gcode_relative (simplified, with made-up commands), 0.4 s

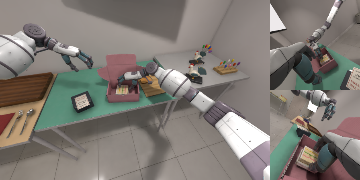R 778 -16 85, 9 39 -92, 19 90 40, 60, tips 22 18 153, 30 97 155, 6 98 154. L 796 242 270, 5 -25 -97, 9 96 -25, 76, tips 22 -9 153, 30 -105 155, 6 -106 154. Base. Head -8 46. Camera 200 -11 635, 69 -10 -72, -14 -99 0

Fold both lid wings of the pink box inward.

T1 G91 G1 X-9.1 Y-17.7 Z58.2 A-4.5 B0.3 C4.7 S59.3
T2 G91 G1 X13.6 Y-19.0 Z0.6 A-2.2 B-3.4 C-11.2 S66.5
T2 M100 (index) 0.0 2.0 0.0
T2 M100 (middle) 0.0 2.8 0.0
